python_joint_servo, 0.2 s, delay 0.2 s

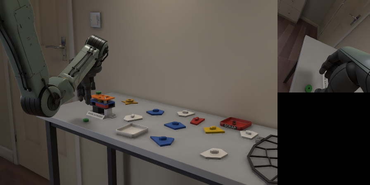R joints -17 11 107 28 -93 -44, 526 245 103, 1 0 -100, 38 93 0, 39, tips 19 27 149, 30 85 150, 8 85 150, -14 48 80. Torso joints 678. Camera -401 -961 499, 70 68 -24, 69 -72 -1
arm.servo_j([-0.289, 0.198, 1.875, 0.489, -1.622, -0.760])
arm.gripper.move(0.039)
arm.move_thumb(0.019, 0.027, 0.149)
arm.move_index(0.030, 0.085, 0.150)
arm.move_middle(0.008, 0.085, 0.150)
arm.move_ring(-0.014, 0.048, 0.080)
torso.move(0.678)

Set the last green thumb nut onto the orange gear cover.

arm.servo_j([-0.272, 0.207, 1.804, 0.543, -1.630, -0.886])
